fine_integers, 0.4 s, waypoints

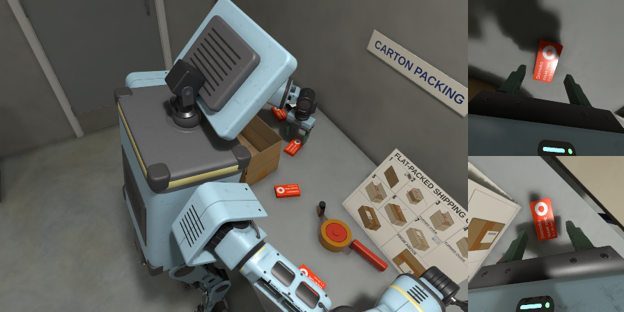R 487 -613 81, 21 -16 -96, -60 -80 0, 74. L 568 153 78, 0 0 -100, 43 -90 0, 74. Base. Camera -141 -572 1066, 31 57 -76, 89 -45 2
48654,-61324,8095,28735,-9643,3866,7375,56764,15264,7819,-30643,-6920,67,7385,0,0,0

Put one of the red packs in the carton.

48923,-61237,7095,28737,-9646,3862,7375,56764,15264,6819,-30644,-6886,28,7385,-17,10,1
